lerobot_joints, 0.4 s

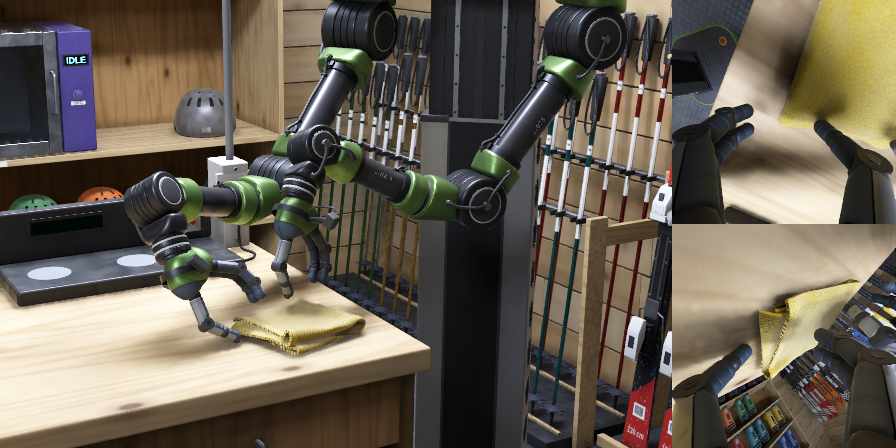R joints 18 40 63 31 -93 -161, 650 -264 941, -33 68 -65, -83 12 54, 69, tips 0 -45 145, 12 41 146, -12 41 146. L joints -51 32 85 -22 -87 -156, 495 -212 951, -2 10 -99, 94 -34 -5, 66, tips 0 42 146, 12 -41 147, -12 -41 147. Torso joints 608. Camera 2268 363 1561, -93 -27 -26, -28 96 0
{"right_j1.pos": 17.6, "right_j2.pos": 39.9, "right_j3.pos": 63.2, "right_j4.pos": 30.9, "right_j5.pos": -93.4, "right_j6.pos": -161.3, "right_grip.pos": 54, "right_thumb_x.pos": 0.0, "right_thumb_y.pos": -44.9, "right_thumb_z.pos": 145.1, "right_index_x.pos": 11.5, "right_index_y.pos": 40.7, "right_index_z.pos": 146.2, "right_middle_x.pos": -11.5, "right_middle_y.pos": 40.8, "right_middle_z.pos": 146.4, "left_j1.pos": -50.9, "left_j2.pos": 32.4, "left_j3.pos": 85.0, "left_j4.pos": -21.8, "left_j5.pos": -86.5, "left_j6.pos": -155.7, "left_grip.pos": 53, "left_thumb_x.pos": 0.0, "left_thumb_y.pos": 42.4, "left_thumb_z.pos": 145.6, "left_index_x.pos": 11.5, "left_index_y.pos": -41.2, "left_index_z.pos": 146.6, "left_middle_x.pos": -11.5, "left_middle_y.pos": -40.9, "left_middle_z.pos": 146.8, "t1.pos": 608.0}

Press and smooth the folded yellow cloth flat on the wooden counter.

{"right_j1.pos": 15.3, "right_j2.pos": 38.8, "right_j3.pos": 64.2, "right_j4.pos": 30.4, "right_j5.pos": -92.3, "right_j6.pos": -159.4, "right_grip.pos": 53, "right_thumb_x.pos": 0.0, "right_thumb_y.pos": -42.9, "right_thumb_z.pos": 145.6, "right_index_x.pos": 11.5, "right_index_y.pos": 41.0, "right_index_z.pos": 146.2, "right_middle_x.pos": -11.5, "right_middle_y.pos": 41.3, "right_middle_z.pos": 146.3, "left_j1.pos": -53.1, "left_j2.pos": 29.3, "left_j3.pos": 85.0, "left_j4.pos": -23.4, "left_j5.pos": -84.8, "left_j6.pos": -153.1, "left_grip.pos": 53, "left_thumb_x.pos": 0.0, "left_thumb_y.pos": 42.3, "left_thumb_z.pos": 145.4, "left_index_x.pos": 11.5, "left_index_y.pos": -40.6, "left_index_z.pos": 146.6, "left_middle_x.pos": -11.5, "left_middle_y.pos": -40.6, "left_middle_z.pos": 146.7, "t1.pos": 608.0}
